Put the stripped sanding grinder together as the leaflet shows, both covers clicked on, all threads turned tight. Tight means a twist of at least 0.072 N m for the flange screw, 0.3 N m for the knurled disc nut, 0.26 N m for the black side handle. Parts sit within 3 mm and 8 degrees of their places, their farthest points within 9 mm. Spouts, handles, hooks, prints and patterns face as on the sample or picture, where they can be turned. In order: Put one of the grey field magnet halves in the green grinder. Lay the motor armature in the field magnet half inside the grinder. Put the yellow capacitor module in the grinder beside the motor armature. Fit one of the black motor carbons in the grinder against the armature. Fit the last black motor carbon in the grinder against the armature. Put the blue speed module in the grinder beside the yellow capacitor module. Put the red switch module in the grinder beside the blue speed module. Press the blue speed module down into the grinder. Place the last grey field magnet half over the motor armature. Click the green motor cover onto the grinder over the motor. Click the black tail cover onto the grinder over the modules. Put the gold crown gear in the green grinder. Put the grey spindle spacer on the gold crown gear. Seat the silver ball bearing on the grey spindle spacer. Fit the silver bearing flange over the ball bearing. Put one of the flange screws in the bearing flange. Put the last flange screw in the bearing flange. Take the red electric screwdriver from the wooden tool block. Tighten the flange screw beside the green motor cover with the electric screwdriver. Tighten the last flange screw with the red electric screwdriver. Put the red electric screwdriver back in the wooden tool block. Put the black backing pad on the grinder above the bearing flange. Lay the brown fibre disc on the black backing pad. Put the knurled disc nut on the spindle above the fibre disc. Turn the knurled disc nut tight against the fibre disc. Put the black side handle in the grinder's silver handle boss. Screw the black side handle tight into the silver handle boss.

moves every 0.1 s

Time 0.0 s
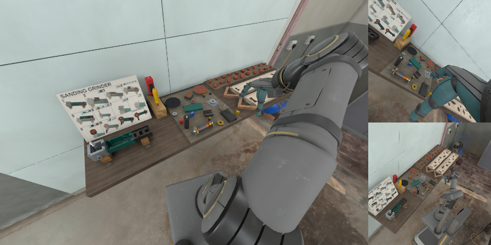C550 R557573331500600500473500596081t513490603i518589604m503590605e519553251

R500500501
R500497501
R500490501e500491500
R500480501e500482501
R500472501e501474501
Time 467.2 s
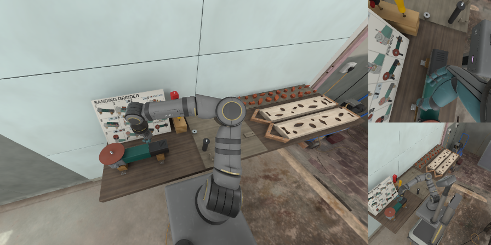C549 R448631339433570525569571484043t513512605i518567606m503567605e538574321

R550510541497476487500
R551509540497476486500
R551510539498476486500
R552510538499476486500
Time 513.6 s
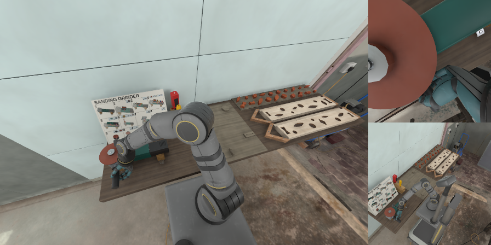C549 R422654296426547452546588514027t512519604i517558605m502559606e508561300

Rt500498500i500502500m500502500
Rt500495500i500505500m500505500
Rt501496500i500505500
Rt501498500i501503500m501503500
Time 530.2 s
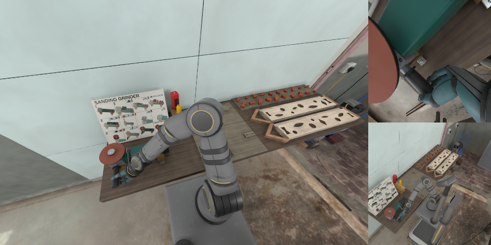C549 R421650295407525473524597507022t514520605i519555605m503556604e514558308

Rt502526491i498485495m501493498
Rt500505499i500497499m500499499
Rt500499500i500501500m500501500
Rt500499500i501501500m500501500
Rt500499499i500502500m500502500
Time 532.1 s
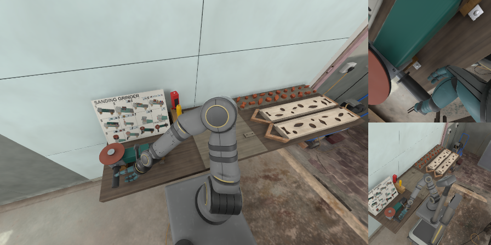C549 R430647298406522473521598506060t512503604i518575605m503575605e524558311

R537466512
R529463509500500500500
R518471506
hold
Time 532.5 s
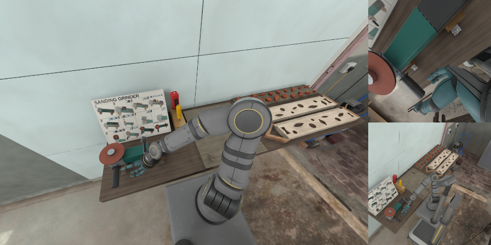C549 R438637300406522473521598506060t513503604i518575605m503575605e538553304

R504492502
hold
hold
hold
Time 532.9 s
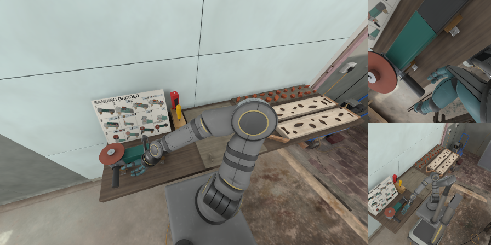C549 R439636300406522473521598506060t513503604i518575605m503575605e540553302

hold
hold
hold
hold
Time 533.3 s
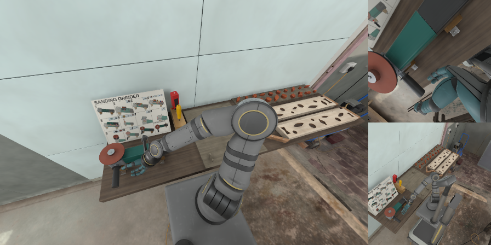C549 R439636300406522473521598506060t513503604i518575605m503575605e540553302

hold
hold
hold
hold
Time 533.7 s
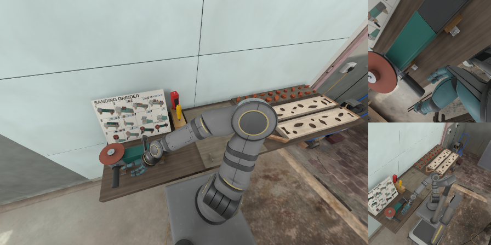C549 R439636300406522473521598506060t513503604i518575605m503575605e540553302

done
